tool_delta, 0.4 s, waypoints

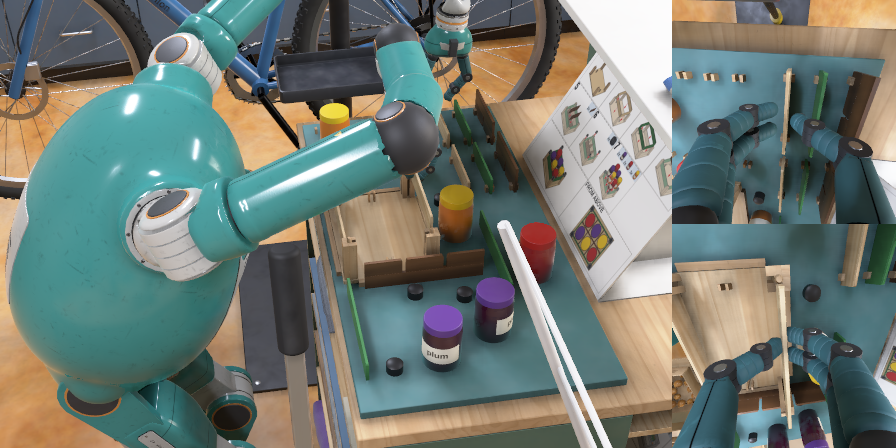R 98 937 1342, 12 99 -2, 98 -12 13, 0, tips 0 -8 144, 12 8 146, -12 8 146. L 170 963 1637, -10 100 -1, 99 10 13, 12, tips 0 15 145, 12 -14 146, -12 -14 146. Base. Camera 1935, -2 62 79, 100 4 0

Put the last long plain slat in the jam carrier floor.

R501495540500500500500t500525485i500480489m500479489 L500503537500500500499t500500500i500501500m500500500 B500500500
